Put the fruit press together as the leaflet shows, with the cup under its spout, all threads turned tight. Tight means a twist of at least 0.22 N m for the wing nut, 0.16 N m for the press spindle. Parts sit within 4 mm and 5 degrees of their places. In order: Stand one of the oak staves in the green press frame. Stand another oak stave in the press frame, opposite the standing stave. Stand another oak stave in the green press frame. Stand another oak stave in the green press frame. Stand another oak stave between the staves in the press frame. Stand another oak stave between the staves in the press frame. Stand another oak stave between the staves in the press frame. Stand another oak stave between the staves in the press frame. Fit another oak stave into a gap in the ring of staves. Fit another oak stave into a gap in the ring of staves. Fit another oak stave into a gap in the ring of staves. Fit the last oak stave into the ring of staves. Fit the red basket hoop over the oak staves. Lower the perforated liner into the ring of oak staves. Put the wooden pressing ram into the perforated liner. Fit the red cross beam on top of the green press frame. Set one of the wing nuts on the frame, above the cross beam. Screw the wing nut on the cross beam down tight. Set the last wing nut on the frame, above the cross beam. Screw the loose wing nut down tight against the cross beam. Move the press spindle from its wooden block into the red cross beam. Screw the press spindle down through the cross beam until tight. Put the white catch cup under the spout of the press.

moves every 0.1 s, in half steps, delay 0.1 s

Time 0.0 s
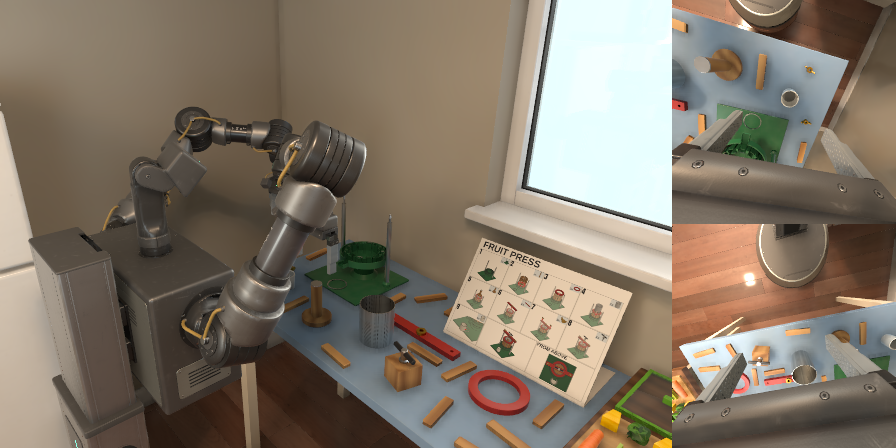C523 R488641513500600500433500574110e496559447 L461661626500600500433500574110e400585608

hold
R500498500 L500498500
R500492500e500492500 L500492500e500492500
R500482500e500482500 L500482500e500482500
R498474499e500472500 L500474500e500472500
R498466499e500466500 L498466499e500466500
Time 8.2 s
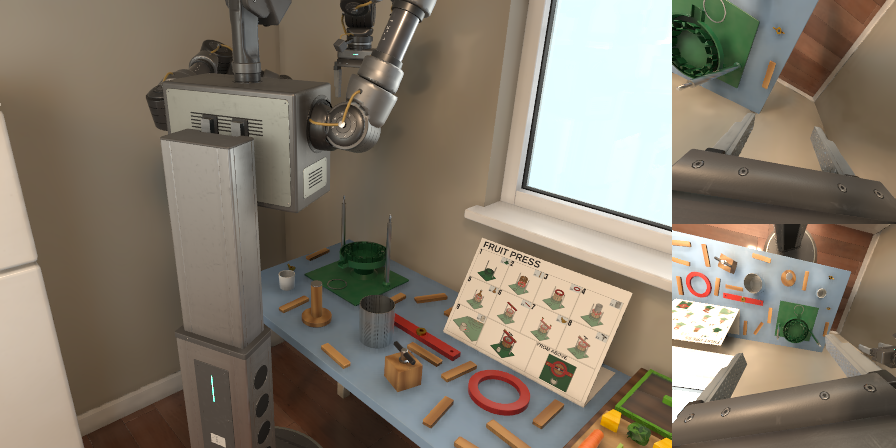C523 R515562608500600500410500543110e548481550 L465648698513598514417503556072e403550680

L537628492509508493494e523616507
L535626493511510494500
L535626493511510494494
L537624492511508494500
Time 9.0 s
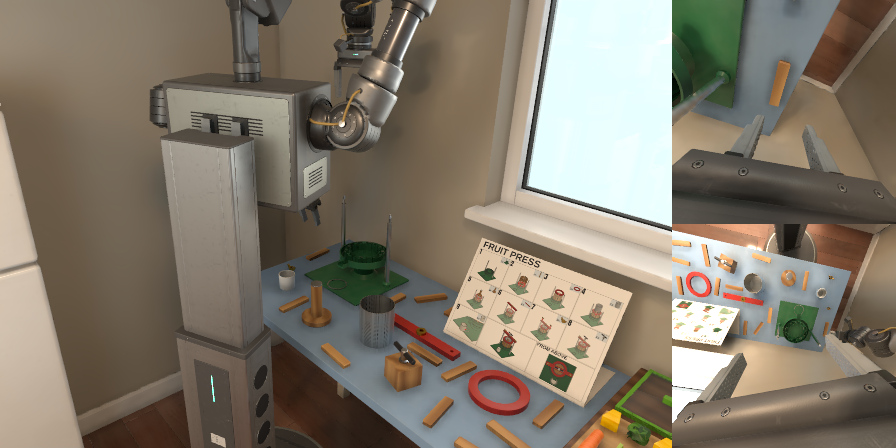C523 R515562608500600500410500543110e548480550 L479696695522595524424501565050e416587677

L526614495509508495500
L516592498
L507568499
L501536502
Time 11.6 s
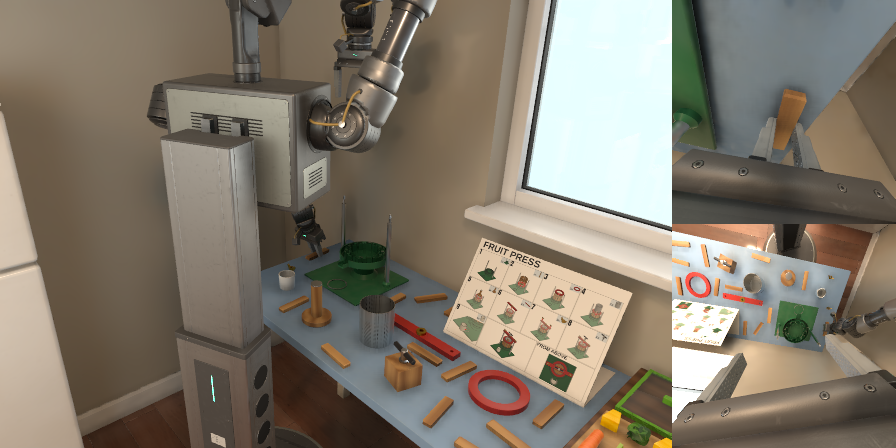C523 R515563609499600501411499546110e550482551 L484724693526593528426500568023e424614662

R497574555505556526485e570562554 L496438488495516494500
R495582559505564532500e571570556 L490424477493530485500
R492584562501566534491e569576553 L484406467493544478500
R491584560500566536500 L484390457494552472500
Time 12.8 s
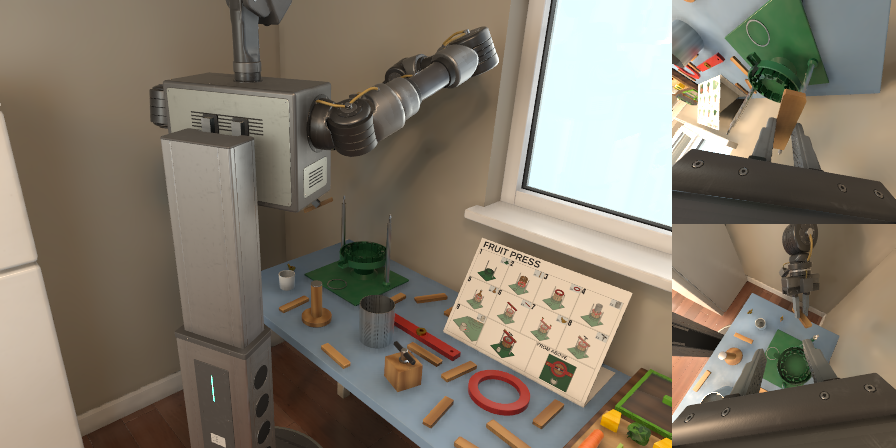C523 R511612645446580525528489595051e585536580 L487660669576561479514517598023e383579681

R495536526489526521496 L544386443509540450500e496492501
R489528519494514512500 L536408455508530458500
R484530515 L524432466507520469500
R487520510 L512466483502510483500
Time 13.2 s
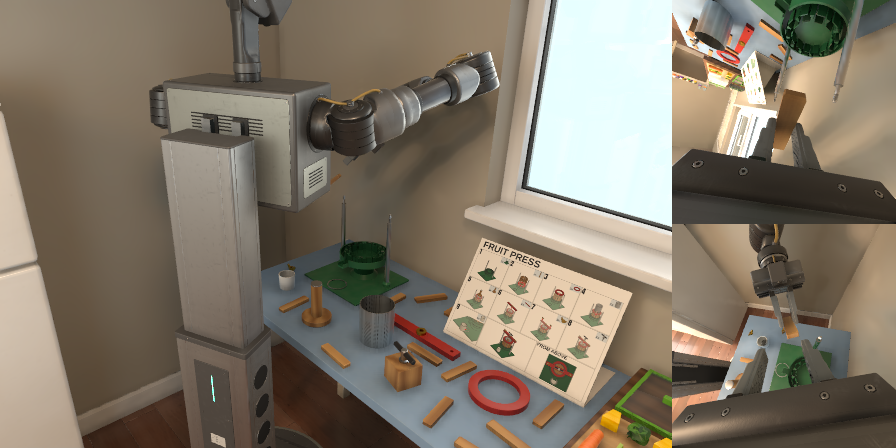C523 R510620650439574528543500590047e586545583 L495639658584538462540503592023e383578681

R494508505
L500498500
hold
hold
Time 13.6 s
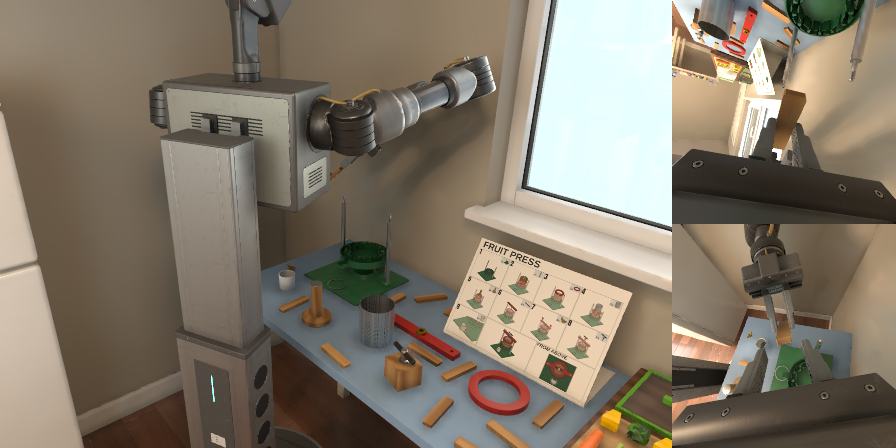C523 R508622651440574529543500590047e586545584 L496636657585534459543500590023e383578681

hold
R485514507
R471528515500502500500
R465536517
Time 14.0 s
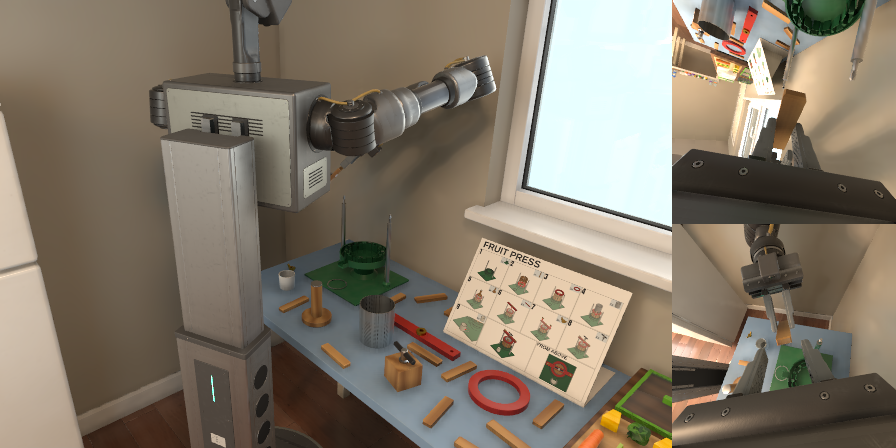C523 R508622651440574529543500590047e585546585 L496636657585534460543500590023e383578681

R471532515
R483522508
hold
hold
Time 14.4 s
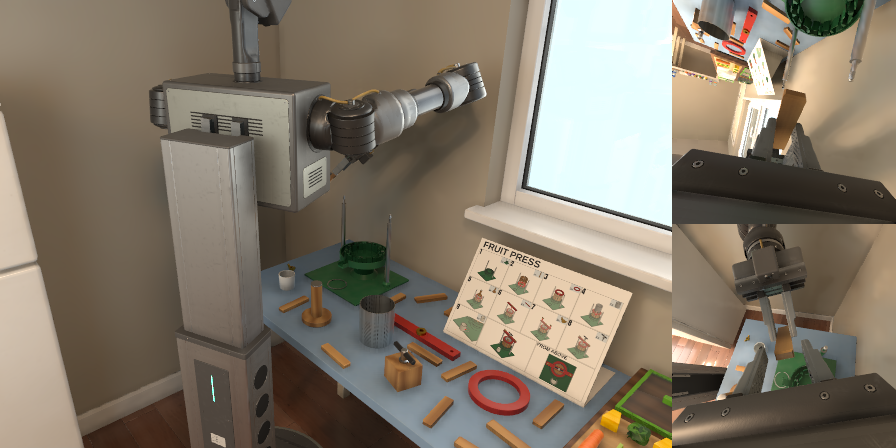C523 R502629654440574529543500590047e582550591 L496636657585534460543500590023e383578681

R502498499500500500460
R500498500500500500460
R500500500500500500460
R500500500
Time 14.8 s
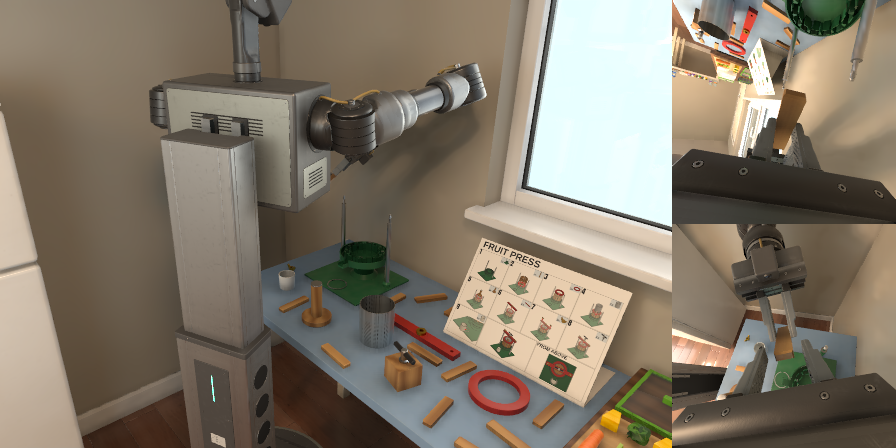C523 R502629654440574529543500590040e582550591 L496636657585534460543500590023e383578681

R500500500500500500467
hold
L500500500500500500523
hold
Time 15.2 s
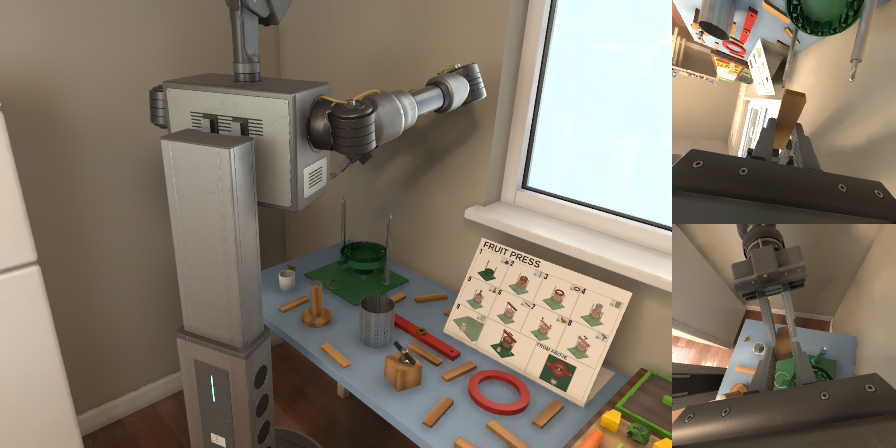C523 R502629654440574529543500590023e582550591 L496636657585534460543500590023e383578681

hold
hold
hold
hold
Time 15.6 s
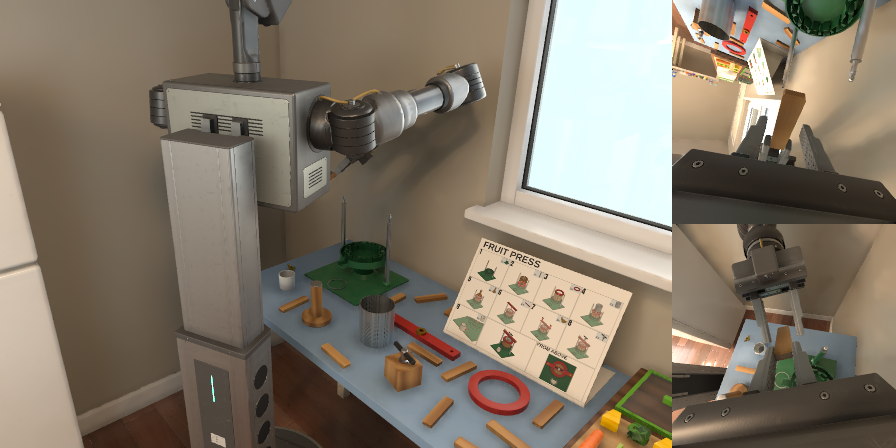C523 R502629654440574529543500590023e582550591 L496636657585534460543501590046e383578681

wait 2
R512498496 L479494506
R522498493 L459488509501500502500
R522504496495502496500 L457496500501494504500
R513514500490506490500e484482515 L468512479500488510500
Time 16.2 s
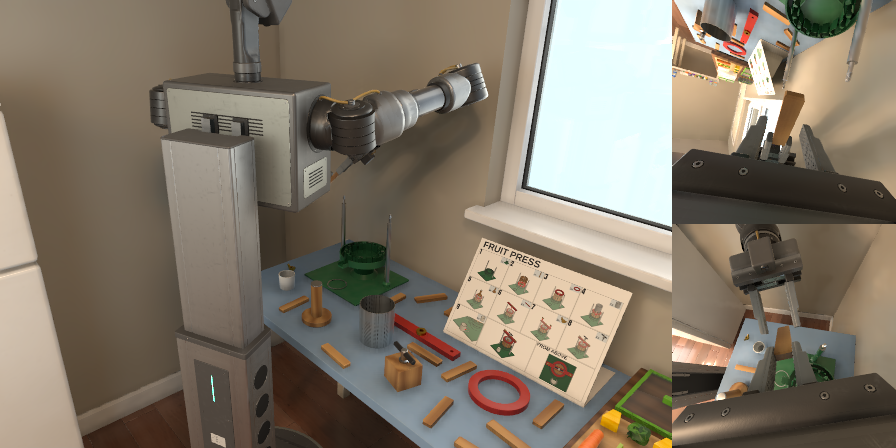C523 R505629654440574529544500590023e583550589 L491635658585535460543500591046e377576680

R510532510484510482500 L474536447496480518500
R515552519479514476500 L471554424497474525500e493512498
R517566522475516471500 L468570406495466529500e503530498
R521574524473520468500 L466576397496462531500e519552495
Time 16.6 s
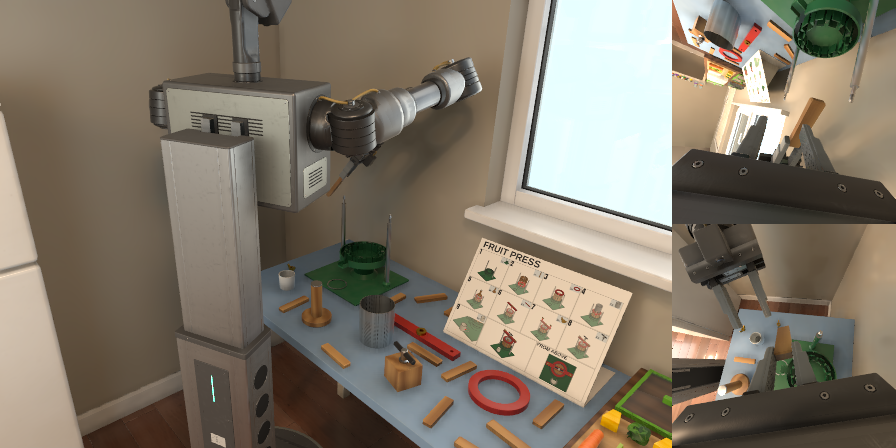C523 R507635655449583524549504587023e578548595 L487641649585543470531506595046e374578680

R522574526473522465500 L463580394496458531500e527584486
R522574526475522464500 L463582397498458530500e537610476
R521572524476522463500 L465590406498454527500e533646454
R520572522477522464500 L467596415500454523500e524674423
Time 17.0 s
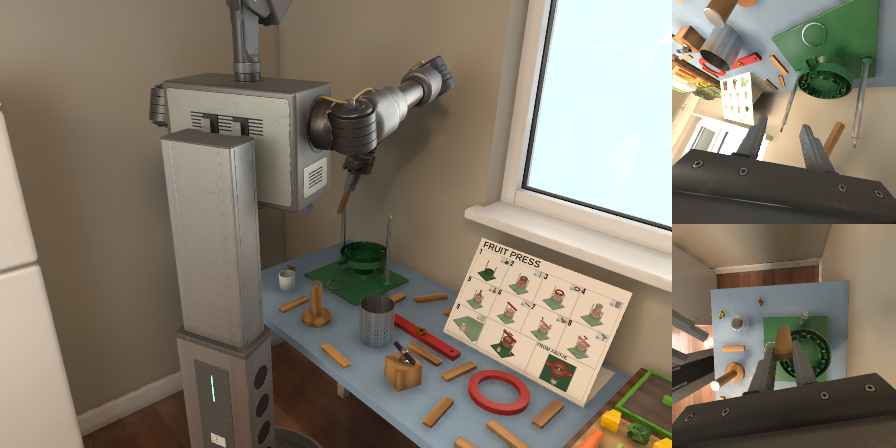C523 R512651661475596511564507577023e558551612 L479659626578562494498512599046e381601675

R516552518484518469500e424536546 L473590432500458520500e503678396
R510536510490514477500 L478582449501464517500e477676366
R509524505492510483500 L482576461501468514503e465670335
R508526504493508488500 L483590465503466513500e477658305
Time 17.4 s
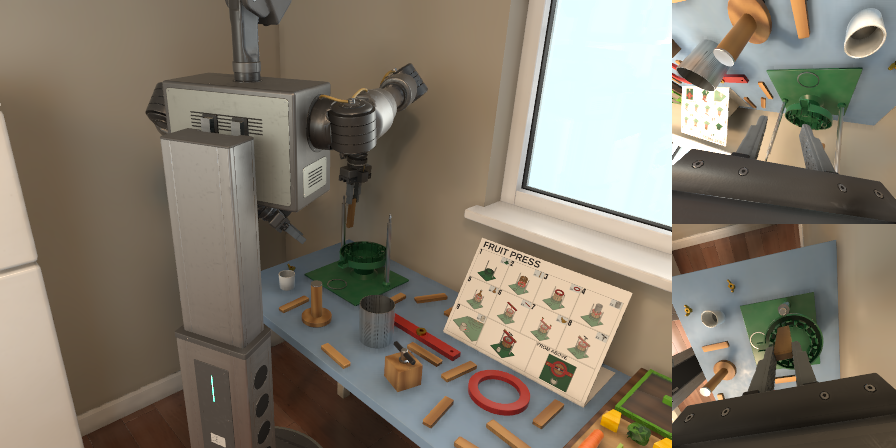C523 R515662664495600503573502568023e545557619 L474676613569572514470511595046e379635650

R506532505497504492500e479538512 L479612470504458515504e492634288
R504538505499502496500e491544505 L480622475507454515500e497600287
R502540503 L480620478508454514500e496566303
R501530502 L485604484509462511500e498538344
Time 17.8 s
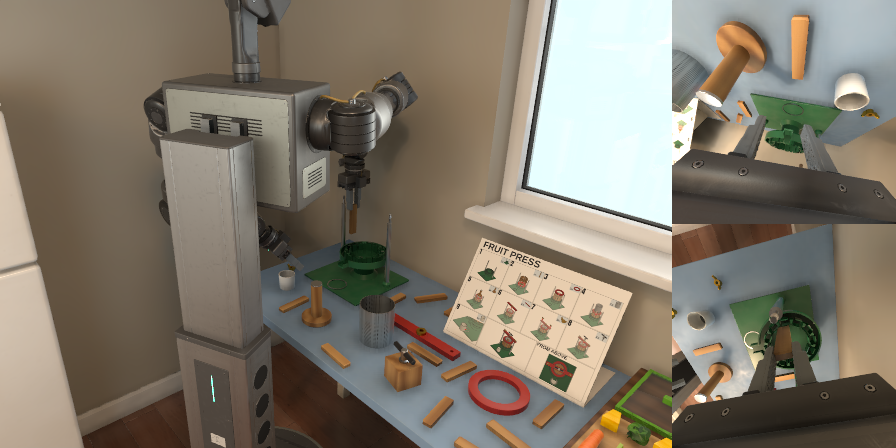C523 R516668665500600500575500566023e542564621 L470698606555578531444506583050e378656611

L487582490506472508500e501520388
L493568498505484504500e501508436
L496562501e499502476
L498548501e499500498
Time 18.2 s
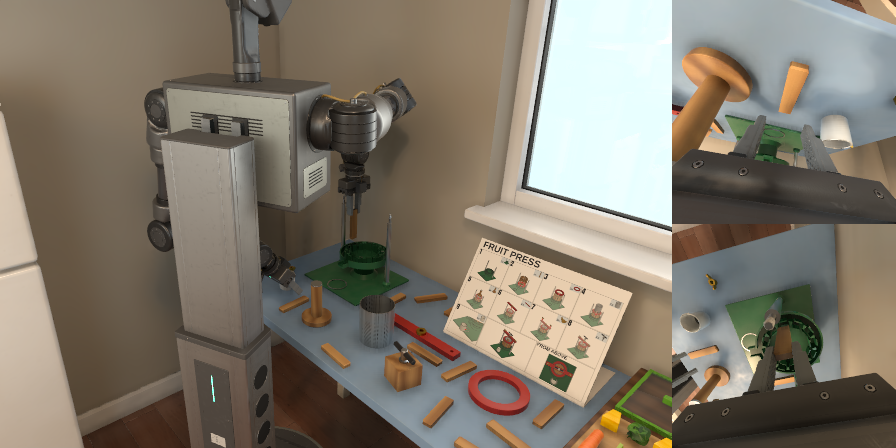C523 R516671665500600500575500566023e541566621 L468712603545579542431501573050e378659596

L501524502500500500500
hold
hold
hold
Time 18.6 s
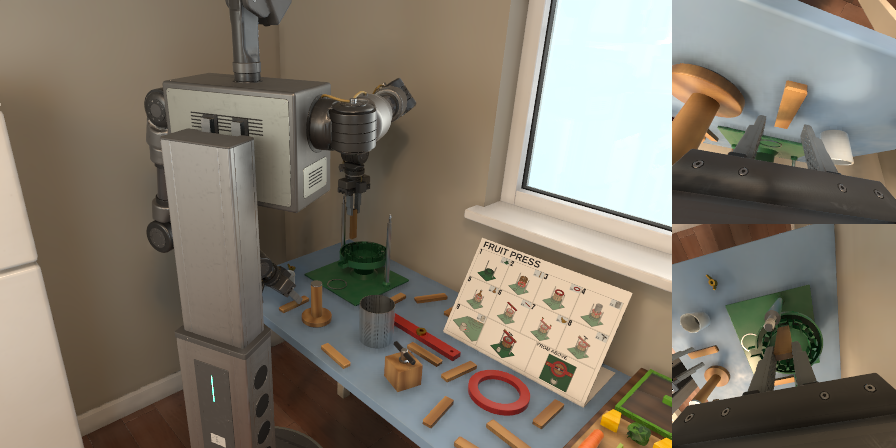C523 R516671665500600500575500566023e541566621 L468719604545579543431500572050e378659595

hold
R500502500 L498502501
R500516500 L498512501
R500530500 L498524501
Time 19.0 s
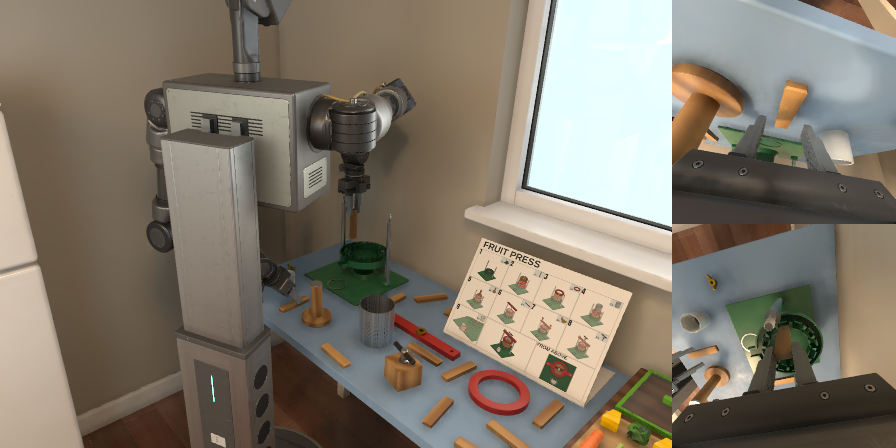C523 R516671665500600500575500566023e541566621 L468719604545579543431500572050e378659595

R499534498501500502500e503538500 L498528501
R500528500e506536498 L498526501
R502528499
R502528499 L500506500500500500460
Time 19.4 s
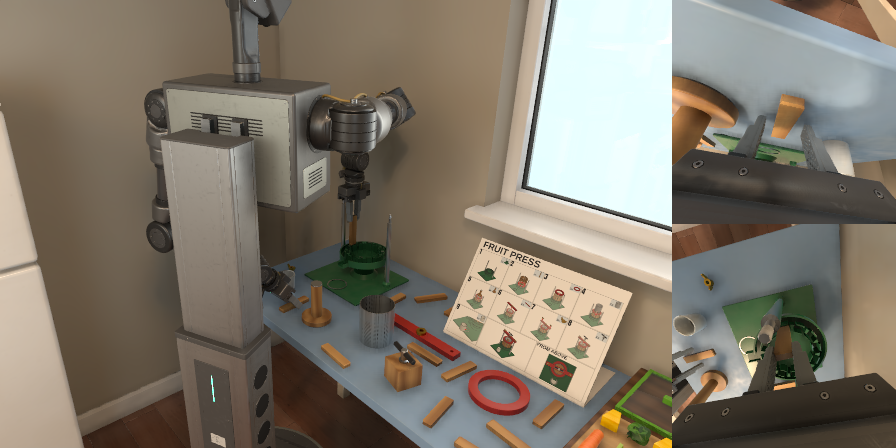C523 R516678665499600500575500566023e541573621 L468724604545579543431500572050e377659596

R499532498 L500500500500500500460
R500528500 L500500500500500500460
R500520500 L502500499500500500460
L502500499500500500472
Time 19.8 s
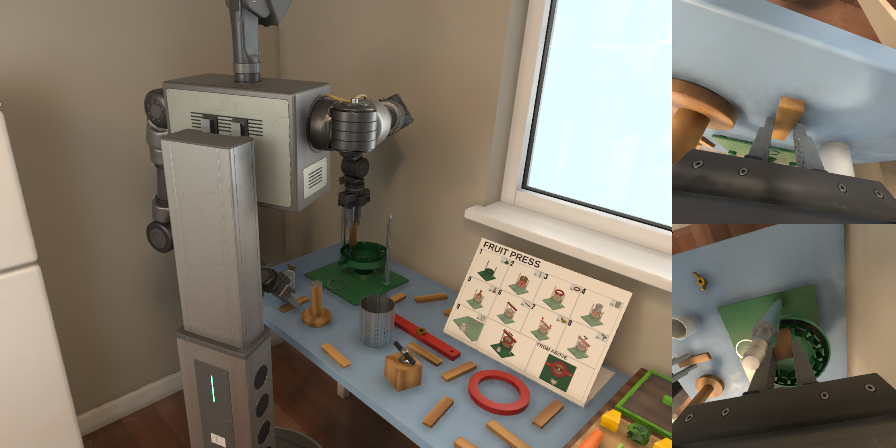C523 R516683665500600500575500566023e540577621 L468724604545579543431500572023e378659595

hold
hold
R500502500500500500516 L500480500
L500460503
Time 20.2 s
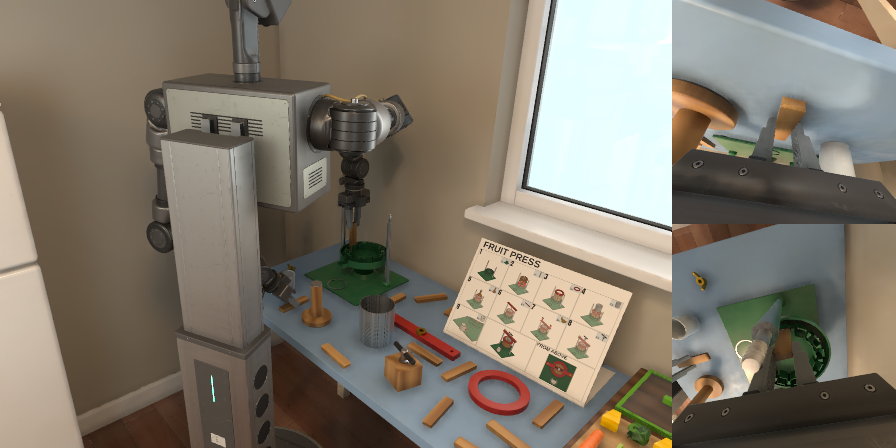C523 R516683665500600501575500566023e540577621 L468723604545579543431500572023e378659595

L502446506
L505444514500504497500e498496517
L513444520504510489500e488492537
R500496500 L518442529507518482500
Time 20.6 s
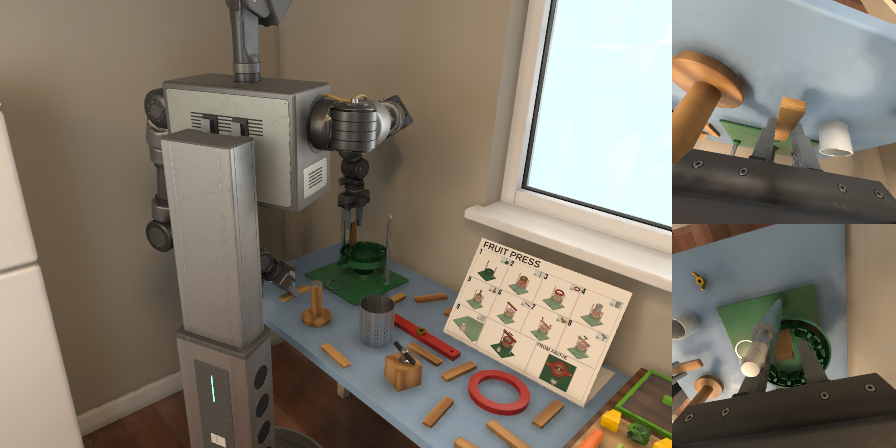C523 R516684665500600501575500566039e540577621 L469712606548577542433502574023e376658599

R500472500 L522432538510524477500
R498446497498498501500 L527420548510526474500
R494436489499488508500 L532410554512528470500
R489444476498474517503 L533406553514528469500e465456605
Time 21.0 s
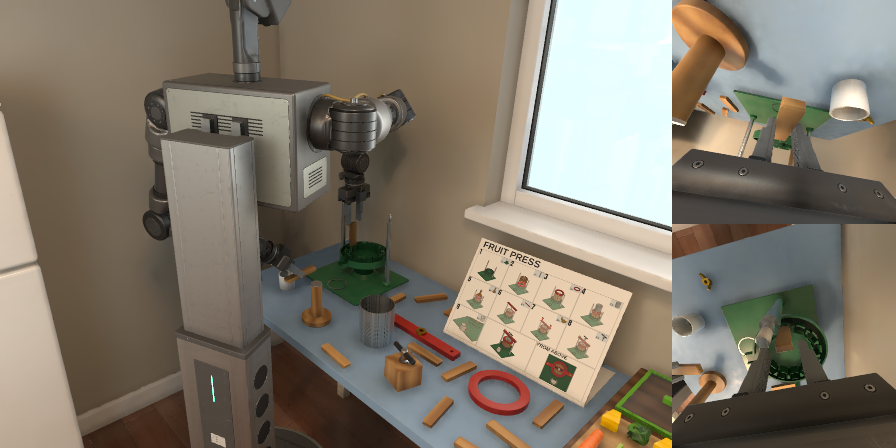C523 R515675664498600500573501568039e543571620 L474697615567564537447506585023e369653614

R482442461499456528500 L533406553514528469500
R474432447502442539506 L532404554515528468500
R471426439504434545500 L530406552515528468500
R467422437510432548500 L529404551515526468500
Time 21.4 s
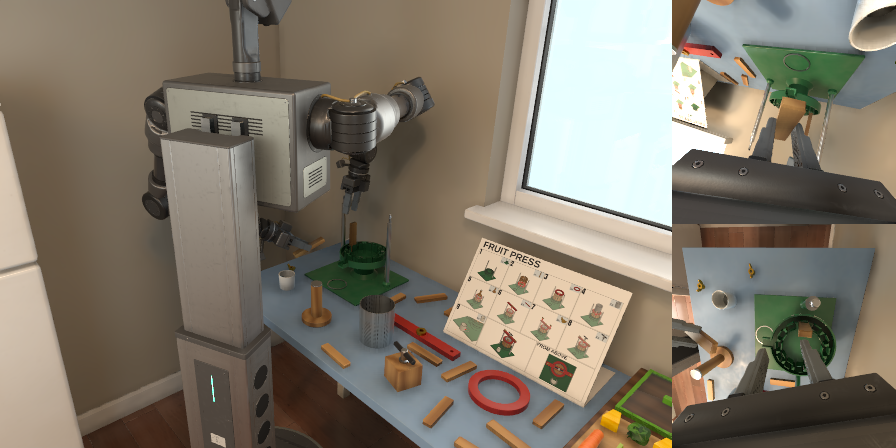C523 R512665657479598498549513586045e553564616 L480681624583547530463506593023e365646629

R465420436515432549500 L526408550517524469500
R467420437521436550503 L523418546515522471500e492450565
R473432445521444547500 L520436535513516477500
R476448456521454540500 L515454526508510484500
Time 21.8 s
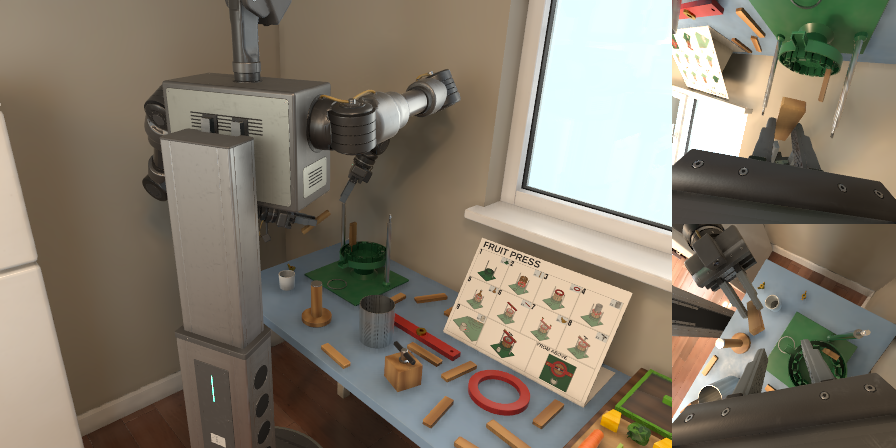C523 R505647643448585492497508600048e572556602 L485662635595525518481501598023e361634646

R475474468514470527500 L508474514504506492500
R474496480
R481506489501496504500
hold
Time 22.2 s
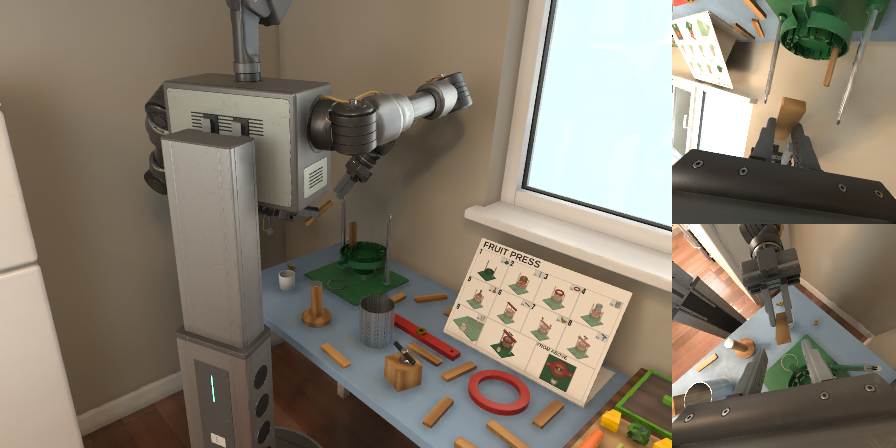C523 R500645639440579490483500599048e575558600 L486658636596521516484500599023e361632648

hold
hold
hold
hold
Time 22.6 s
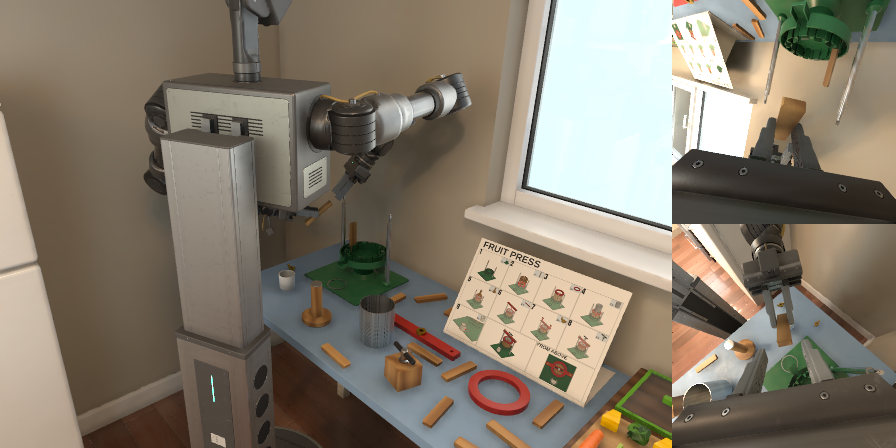C523 R500645638439579489483500598048e575558599 L486659636596521516483500599023e361632648

R486516498500502500500
R472532496
R466542496
R472536496
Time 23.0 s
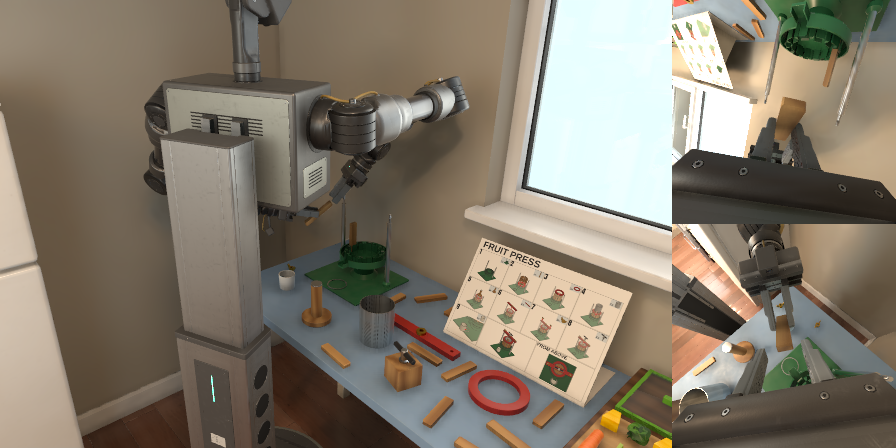C523 R497649638439579490483500599048e574561601 L486659636596521516483500599023e361632648

R483522498
hold
hold
R502500499500502500460
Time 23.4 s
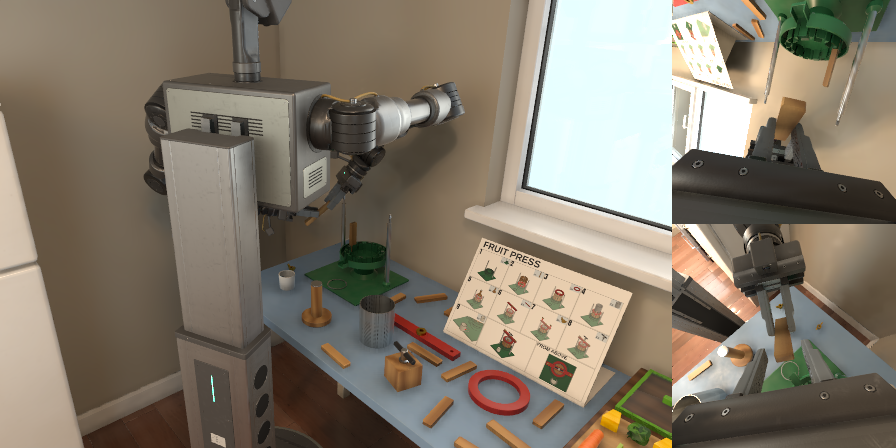C523 R494653638439579490484500599048e572565603 L486659636596521516483500599023e361632648

R500500500500500500460
R500500500500500500460
R500500500500500500469
hold
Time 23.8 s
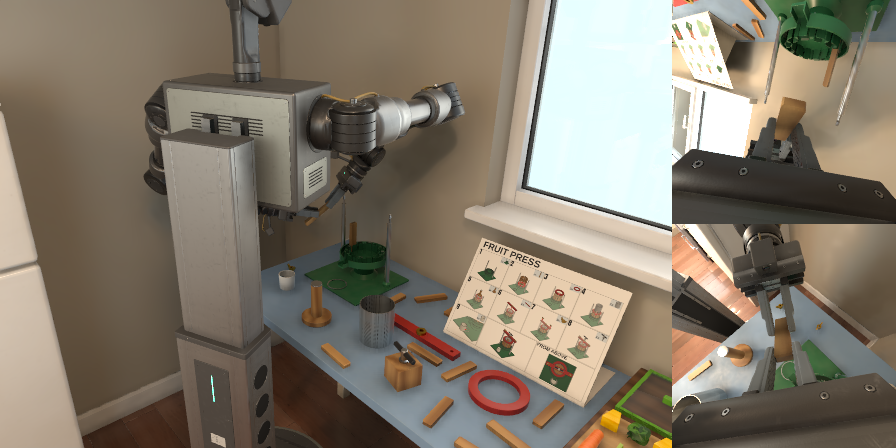C523 R494653638439579490484500599023e572565603 L486659636596521516484500599023e361632648

hold
L500498500502500499523
hold
hold
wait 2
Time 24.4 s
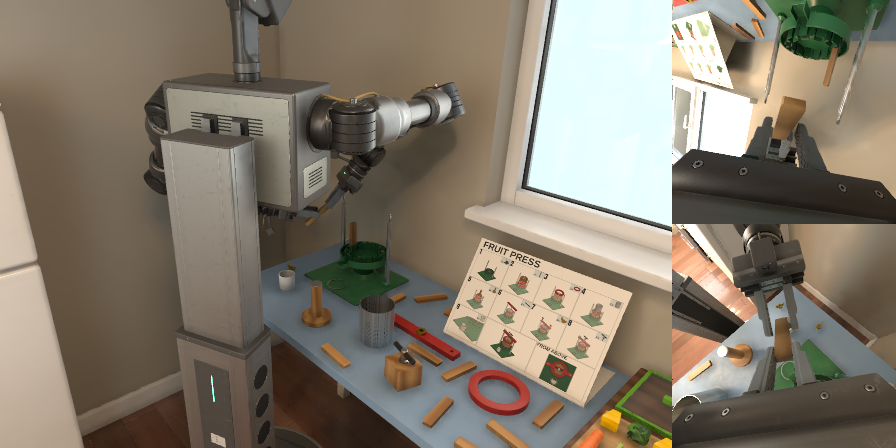C523 R494653638439579490484500599023e572565602 L486658636597521516484500599040e361632648

hold
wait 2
R517494502 L485498497
R535490506499502498500 L472494496
R546496507489512486500 L464488503
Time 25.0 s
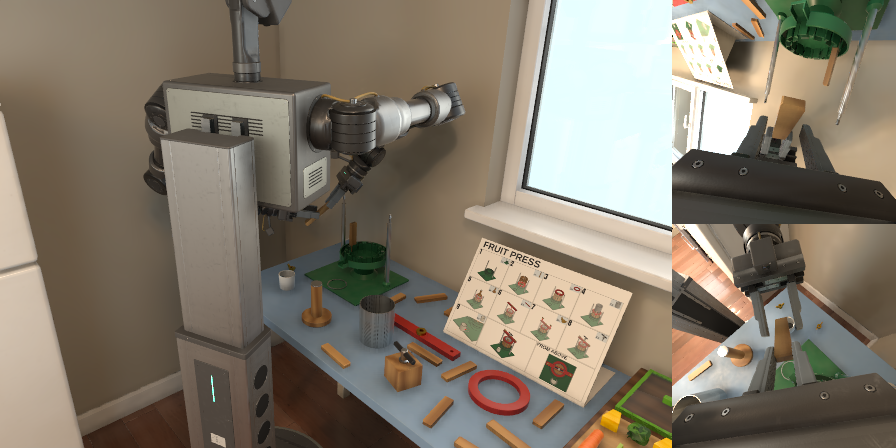C523 R495653638439579490484500599023e573564602 L485658636597521516484500599046e361632647

R546510504479524470500 L470482513
R555520505472536458500 L480476533
R565526508472544451500 L493472553
R573528509475548448500 L503466569e498452542
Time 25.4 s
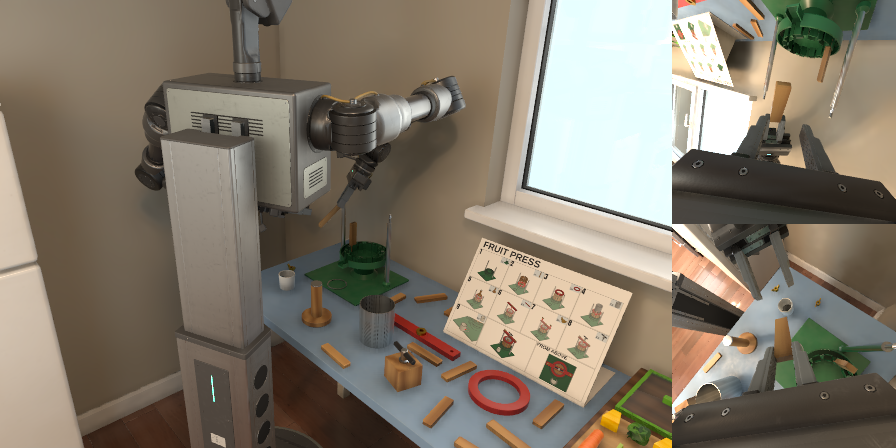C523 R506654639455588488504516599023e570559604 L479654640597521516484500599046e354625650

R576528507480550448500 L505464578
R576526507485550448500 L506460579
R576526507487552447500e452490532 L506460579
R575524508491552446500 L504464573
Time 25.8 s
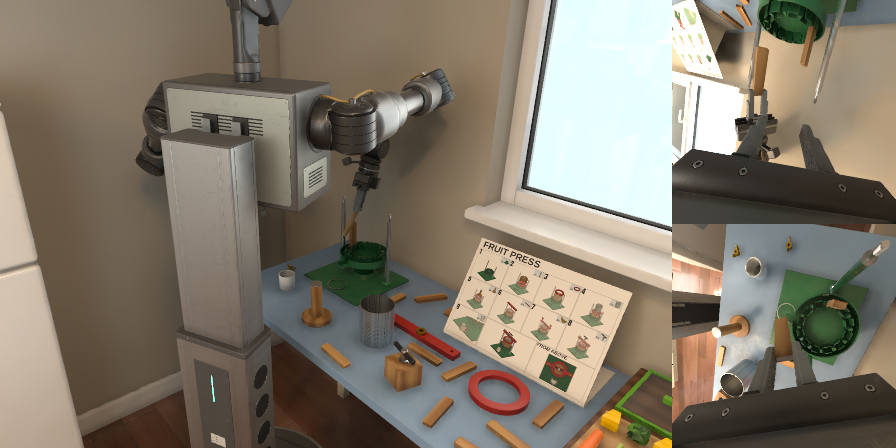C523 R522660641484598486544520587023e562556610 L480647656597521516484500599046e353615658

R567522508496550450500 L502470564
R552522505501538459500 L502476552
R536524505502526470500 L504482535
R523534500501514484500e487536510 L503490518
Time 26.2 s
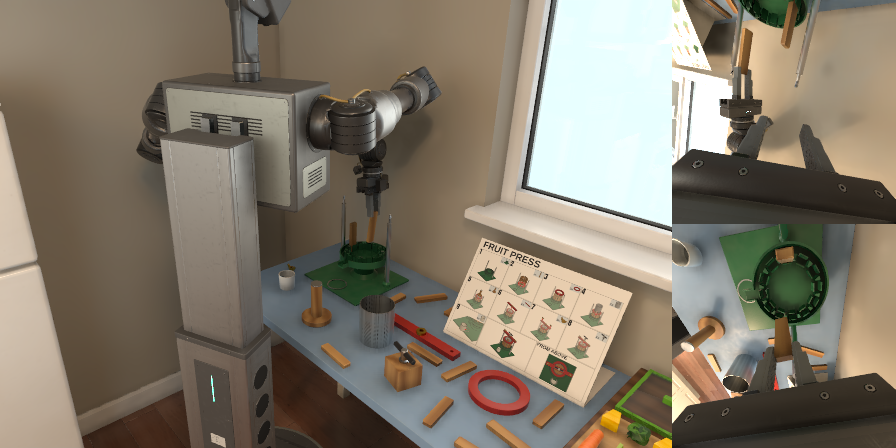C523 R534664642510598485573503569023e555558615 L481641668597520516484500599046e353609662

R513542500e500548503 L501496504
R506530498e506536498
Re506516498
R500500500
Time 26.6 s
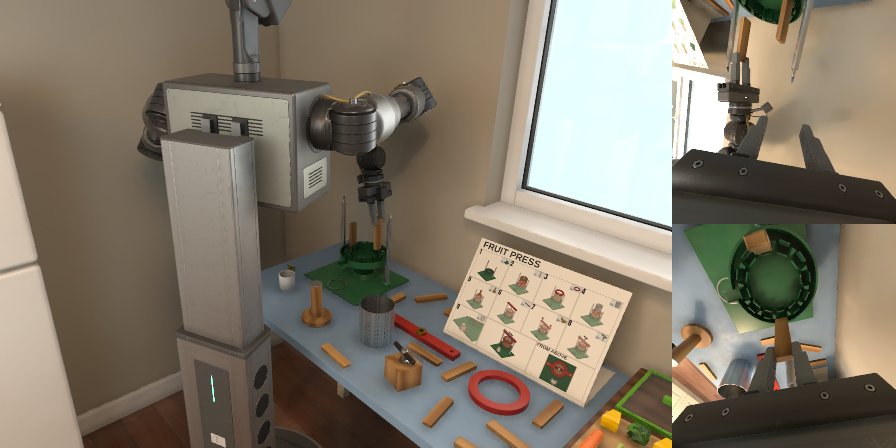C523 R536671642514598484576500565023e555565615 L481641669597521516484500599046e353609662

hold
hold
R497516500
R497530500499500498500
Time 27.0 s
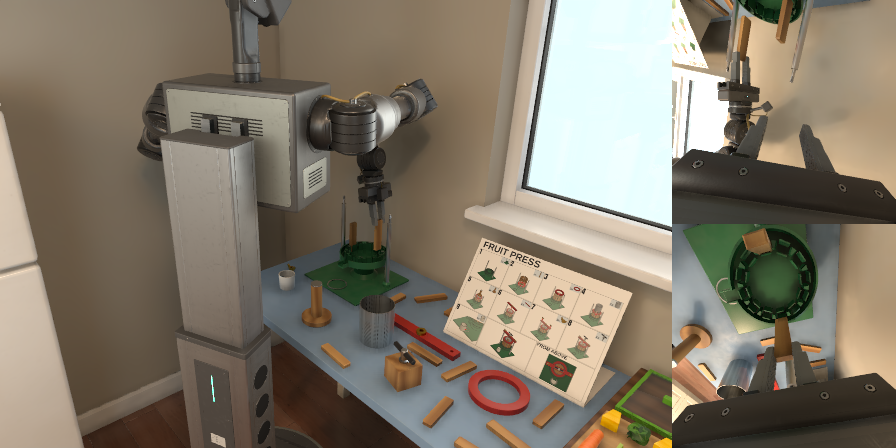C523 R536671642514598484576500566023e555565615 L481641669597521516484500599046e353609662

R499534498
R498528501
R500528500
R500530500
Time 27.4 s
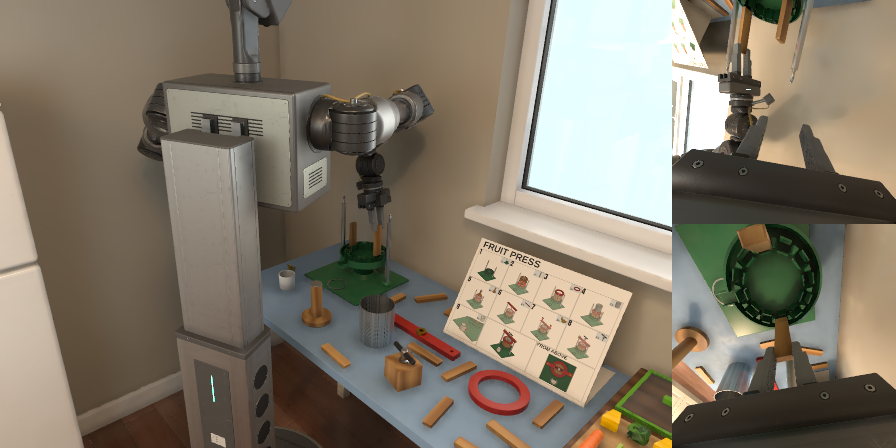C523 R536677642514598483576500566023e553571616 L481641669597521516484500599046e353609662

R502530499
R500528500
R499520498
hold
